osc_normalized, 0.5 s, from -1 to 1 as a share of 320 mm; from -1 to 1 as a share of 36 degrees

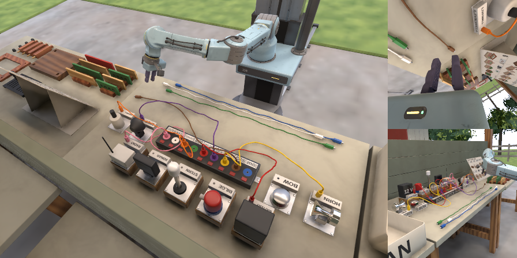R 675 -337 140, 34 -22 -91, 91 -18 38, 23. Camera 1246 317 768, -51 -38 -77, -51 86 -9

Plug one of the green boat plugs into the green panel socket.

[-0.196, 0.079, -0.134, -0.400, 0.609, 0.201, 0.35]
